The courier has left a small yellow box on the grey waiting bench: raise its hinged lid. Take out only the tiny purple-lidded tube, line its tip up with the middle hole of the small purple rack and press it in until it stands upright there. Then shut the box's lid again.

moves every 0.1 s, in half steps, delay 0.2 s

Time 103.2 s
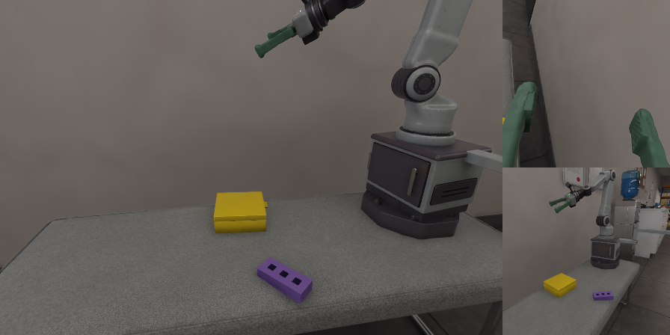C521 R509487436419542542530469590100

hold
R496508496
R491518489500502500500
R485538484497506500500
R478558477494508500486
R475578471494510500500
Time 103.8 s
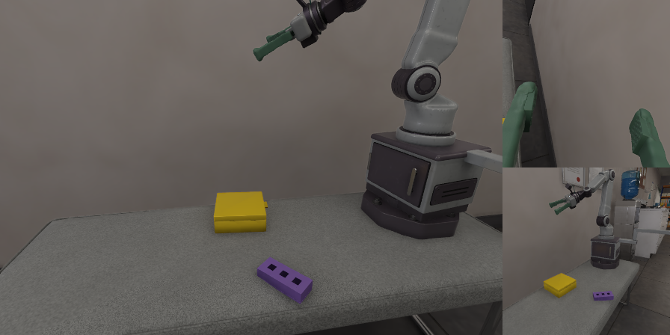C521 R507492434420542543532470590100

R475590468493510502484
R478596468493510502500
R481600471492510500485
R485602472490510502500
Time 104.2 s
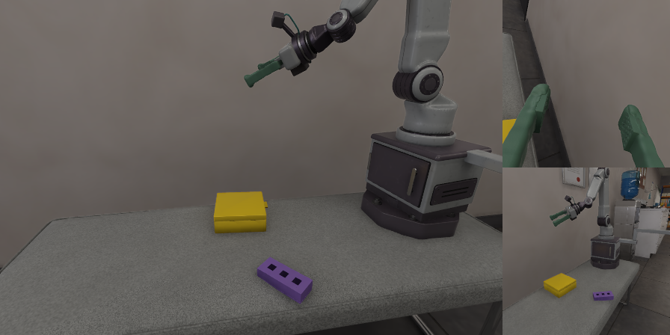C521 R502511427423544547539474588074

R489602474490510502484
R496602475490508502500
R503604476490508502482
R510604477490506502500
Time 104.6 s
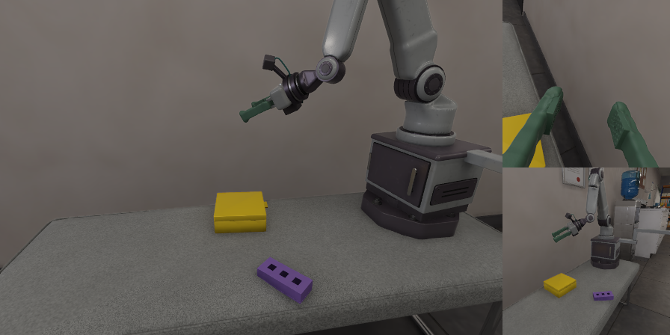C521 R500533421426546550546480587048

R518602478490504502478
R529600478487504502500
R537596477487502502477
R547590478487498502500
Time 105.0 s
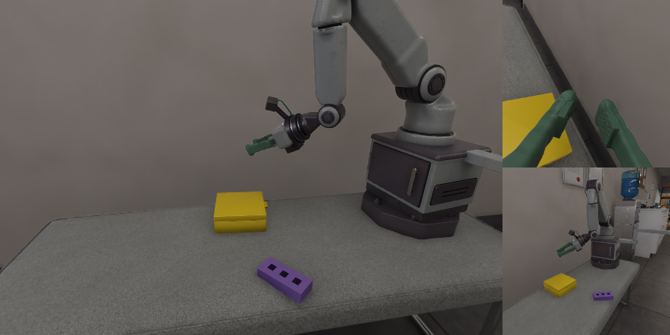C521 R503555416427548549549487586016

R557586477487496502500
R561576475487494502500
R559566475490494502500
R546550480493494502500
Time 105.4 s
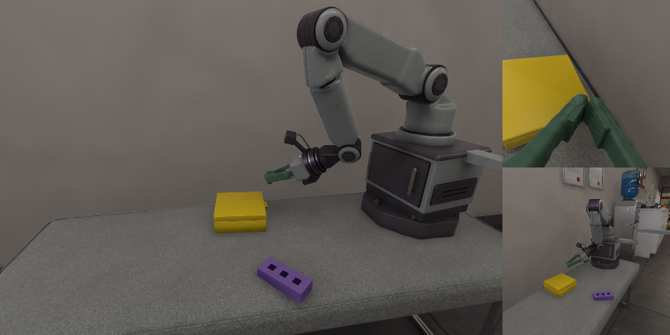C521 R515573411425550543547496588000

R531534485494496500500
R517520491
R506508497
hold
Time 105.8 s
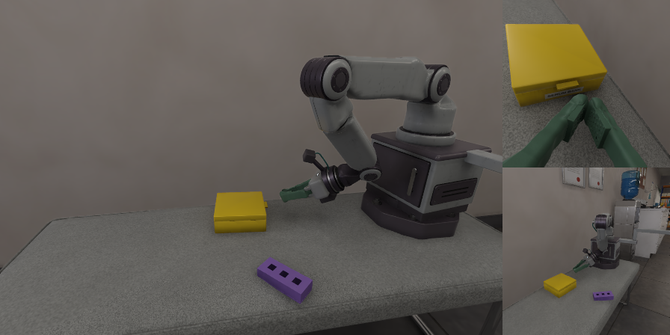C521 R523581408423551538544500590000

hold
R494510497
R489520498
R480530498
R476536497
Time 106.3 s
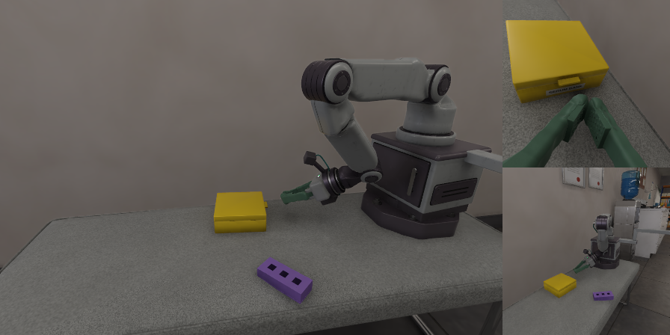C521 R522583408423551538544500590000

R476534497
R479526497
R482518499
R482510499
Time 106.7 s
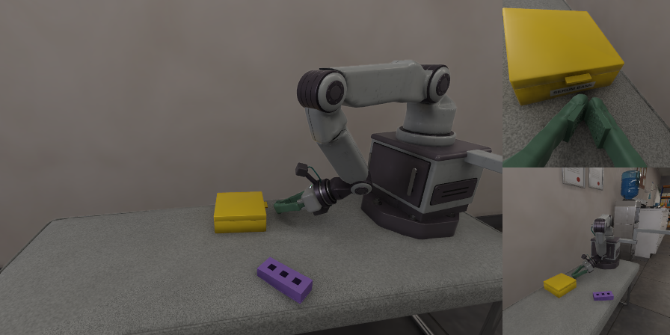C521 R517590407423551538545500590000

R483504498
R486498498
R492490500
R497480500
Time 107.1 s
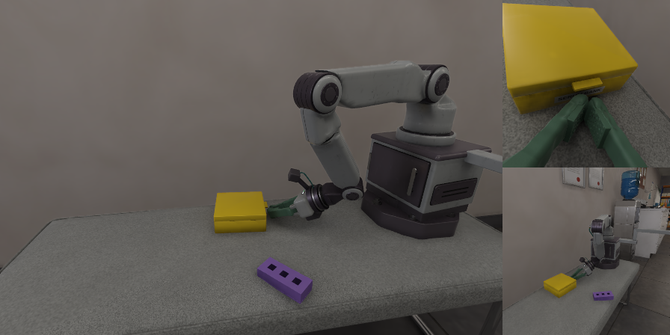C521 R513592407423551538545500589000

R499474499
R497470500
R493456499
R487442499
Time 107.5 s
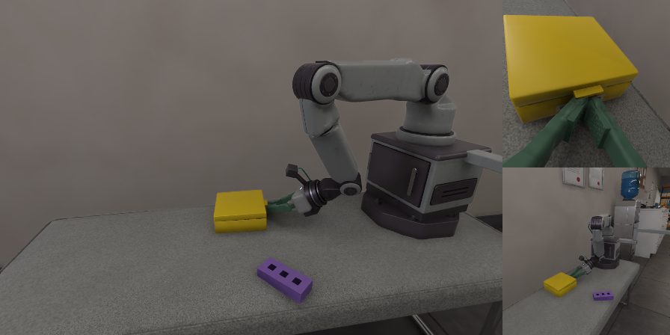C521 R512588406423552538544500590000

R476432499
R466426498
R456428497
R446434496
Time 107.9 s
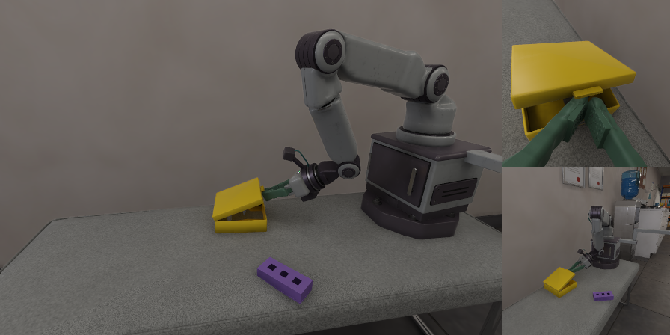C521 R508575406423552538545500590000

R438442497
R430450495
R423462494
R418470495
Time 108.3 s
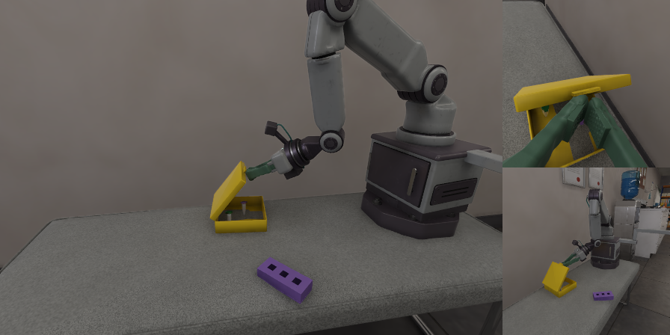C521 R496561405424552538545500589000

R418482495
R423492494
R440500497
R459504497
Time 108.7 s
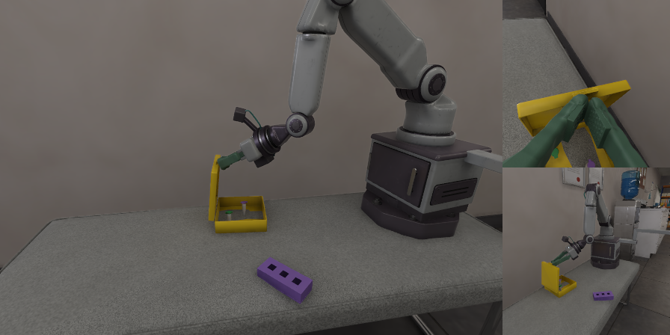C521 R478556404424552538545500589000

R480504498
R494502500
hold
hold
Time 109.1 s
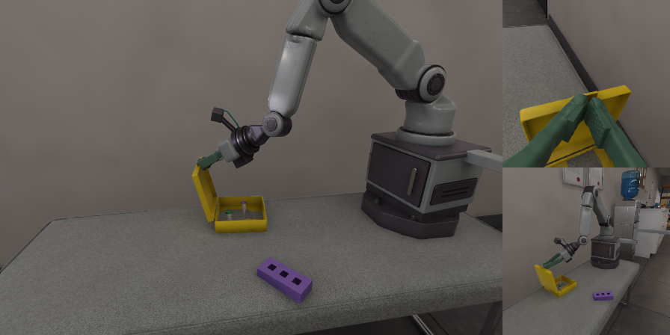C521 R471556403423552538545500589000

R514506499500498500500
R528514502500496500510
R547526505499492499500
R560542509498490496522
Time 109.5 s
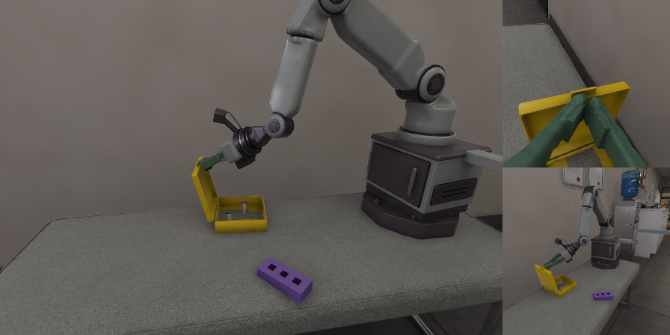C521 R474557404423552537543500590002

R570558513497488494500
R571568514497486494510
R568566514498486493500
R560558515500488494500
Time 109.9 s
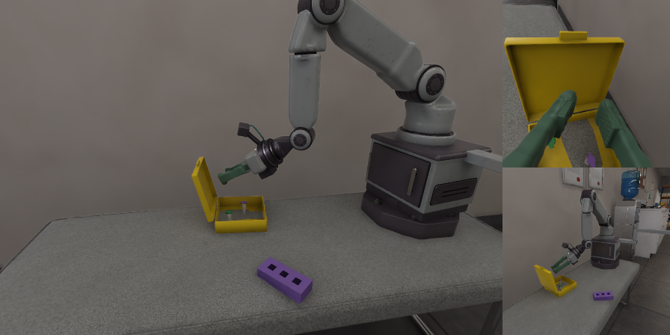C521 R488569406422555529535500594030

R543542510
R528528505499496499500
R514514502
hold
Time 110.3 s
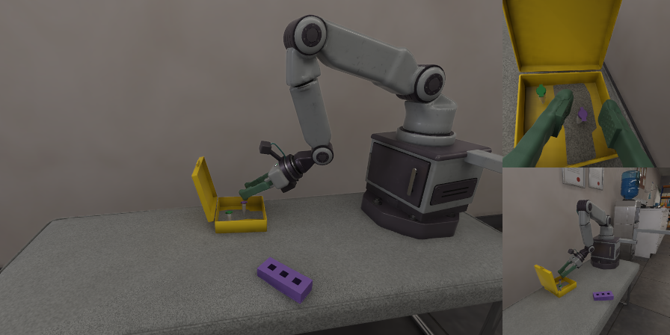C521 R498579408421557523529500596030

hold
hold
R492510503
R483520503
R482524505
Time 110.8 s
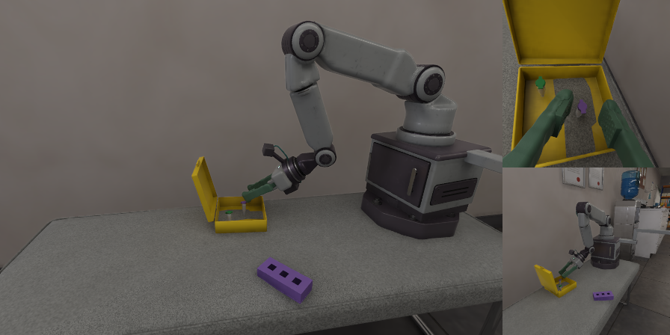C521 R498579409421557523528500596030

R483522503
R489522503
R492520503
R494512503
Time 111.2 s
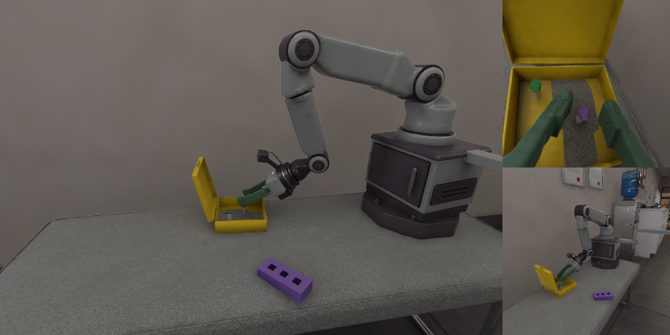C521 R495584410421557523529500596030

hold
hold
R501500499500500500479
hold
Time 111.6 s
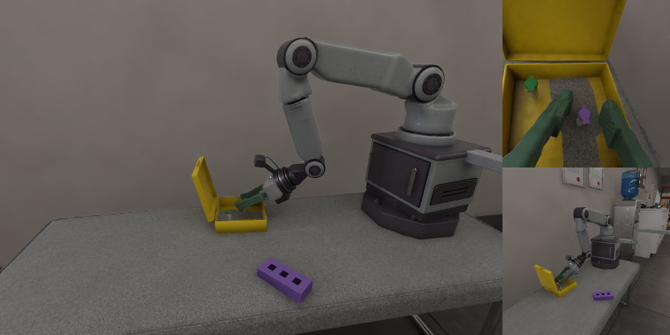C521 R494587410421557523529500596030

R500500500
hold
hold
hold
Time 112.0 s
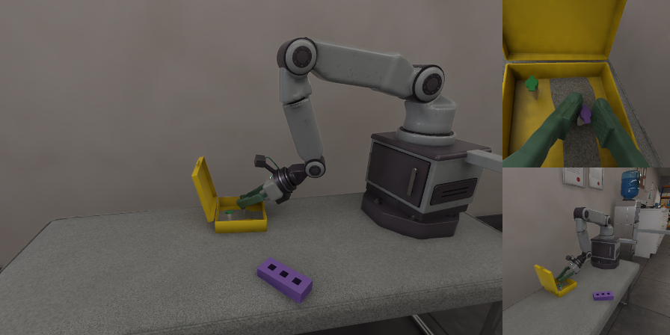C521 R494587410421557523529500596011

R500486497500500500497
R503468491500498500500
R508452474500494500500
R515444454500490500500
R523448428500488500500
